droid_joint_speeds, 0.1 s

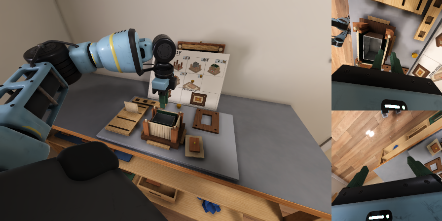R joints 154 39 -89 110 -56 102 -106, 401 -162 1139, 0 0 -100, 0 100 0, 110. L joints 136 58 -99 101 100 -94 -26, 509 331 985, 0 0 -100, 93 36 0, 22. Torso joints 379. Head 40 39. Camera 190 54 1292, 59 50 -64, 64 -77 0

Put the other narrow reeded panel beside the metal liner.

[-0.03, 0.01, -0.02, 0.01, -0.02, -0.02, -0.01, 0.00, 0.02, 0.57, -0.01, -0.05, -0.13, -0.14, -0.60, 0.80, 0.011, 0.00, 0.00]
